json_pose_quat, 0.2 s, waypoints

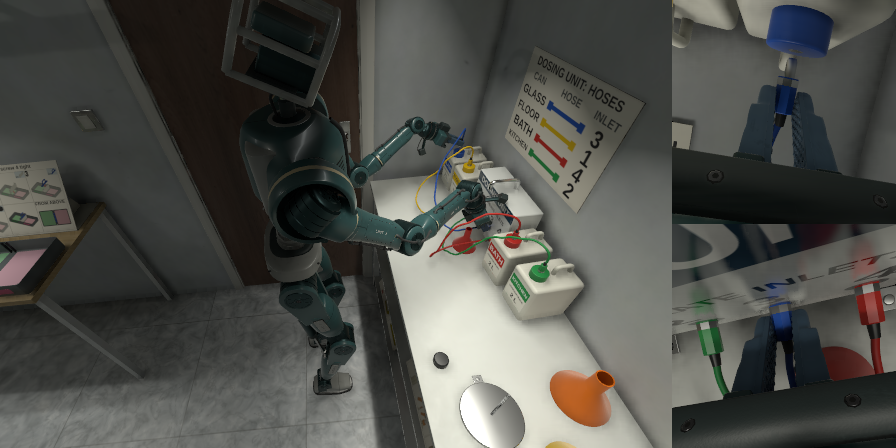R 636 -4 67, 48 3 -87, -10 -99 -9, 14. L 668 330 214, 90 -9 -42, 9 100 0, 14. Base. Camera 51 -711 875, 6 72 -69, 98 -16 -7
{"right": {"position": [0.636, -0.004, 0.067], "rotation": [0.033, -0.966, 0.058, -0.249], "gripper": 0.014}, "left": {"position": [0.668, 0.330, 0.214], "rotation": [0.538, 0.039, 0.842, -0.025], "gripper": 0.014}, "base": [0.000, 0.000, 0.000]}

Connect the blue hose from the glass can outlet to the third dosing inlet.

{"right": {"gripper": 0.028}, "left": {"position": [0.669, 0.330, 0.211], "gripper": 0.000}}
